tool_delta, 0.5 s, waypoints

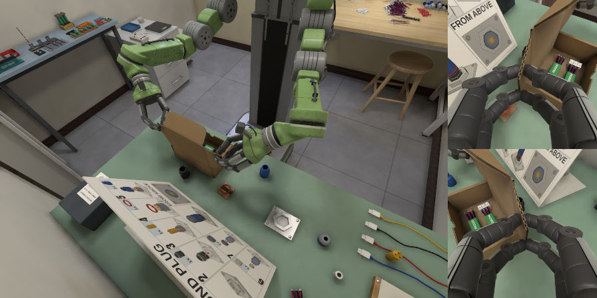R -256 491 482, 35 58 -74, -90 0 -43, 0, tips 19 -6 146, 18 7 146, -18 9 145, -18 -1 143. L -44 491 336, -81 58 6, 7 0 100, 0, tips 19 6 146, 18 -7 145, -18 -6 146, -18 3 144. Base. Camera 626, -6 80 60, 100 8 0

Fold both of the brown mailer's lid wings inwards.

R499474500468501523501t500523486i500468479m500469481r500525482 L499526500532501477500t500476485i500529481m500532478r500472481 B500500500
